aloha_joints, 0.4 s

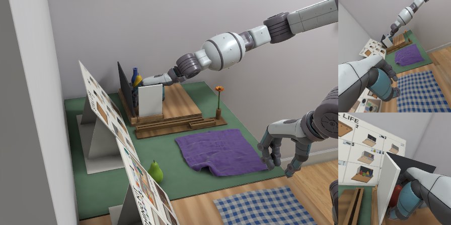R joints 72 38 -69 73 23 -32 68, 927 -224 49, 29 22 -93, 96 -12 27, 64, tips 22 15 153, 30 99 154, 5 99 155. L joints 96 92 -92 129 91 -41 -18, 486 352 236, 0 0 -100, -64 77 0, 23, tips 22 -36 154, 30 -80 155, 6 -80 154. Torso joints 499. Base. Camera 706 1078 807, 8 -85 -51, -100 -10 1
[1.682, 1.608, -1.606, 2.255, 1.584, -0.724, -0.311, 0.19, 0.022, -0.036, 0.154, 0.030, -0.080, 0.155, 0.006, -0.080, 0.154, 1.264, 0.664, -1.210, 1.268, 0.407, -0.560, 1.185, 0.54, 0.022, 0.015, 0.153, 0.030, 0.099, 0.154, 0.005, 0.099, 0.155, 0.499, 0.000, 0.000, 0.000]

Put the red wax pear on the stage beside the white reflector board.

[1.680, 1.609, -1.607, 2.255, 1.584, -0.722, -0.311, 0.20, 0.022, -0.036, 0.154, 0.030, -0.080, 0.155, 0.006, -0.080, 0.154, 1.280, 0.731, -1.203, 1.382, 0.436, -0.621, 1.184, 0.70, 0.021, 0.005, 0.153, 0.030, 0.107, 0.154, 0.005, 0.107, 0.155, 0.500, 0.000, 0.000, 0.000]
